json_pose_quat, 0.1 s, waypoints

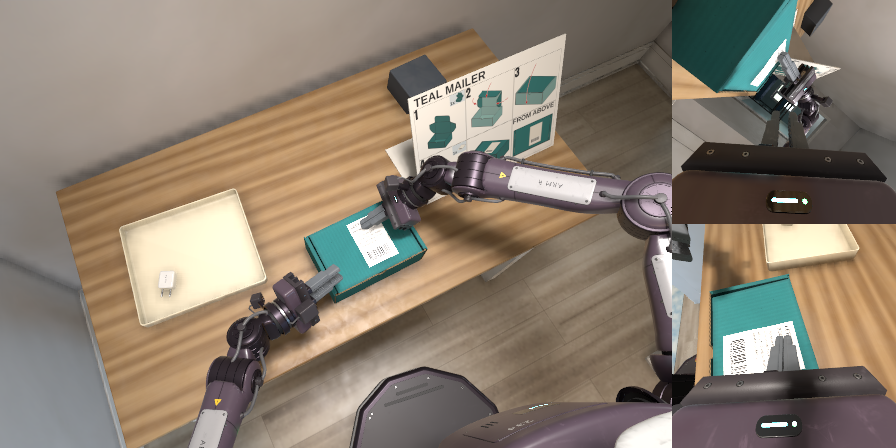R 580 82 101, -1 71 -70, 100 2 0, 0. L 466 194 172, 39 -91 -15, 57 11 82, 12. Base. Camera 240 262 1025, 36 -11 -93, -29 -96 0
{"right": {"position": [0.580, 0.082, 0.101], "rotation": [0.273, -0.645, -0.660, -0.271], "gripper": 0.000}, "left": {"position": [0.466, 0.194, 0.172], "rotation": [0.649, 0.664, 0.366, -0.062], "gripper": 0.012}, "base": [0.000, 0.000, 0.000]}

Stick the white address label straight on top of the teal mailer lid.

{"right": {"position": [0.571, 0.080, 0.105], "rotation": [0.271, -0.650, -0.656, -0.271], "gripper": 0.005}, "left": {"position": [0.454, 0.220, 0.188], "rotation": [0.660, 0.670, 0.339, -0.032]}, "base": [0.000, -0.001, 0.001]}
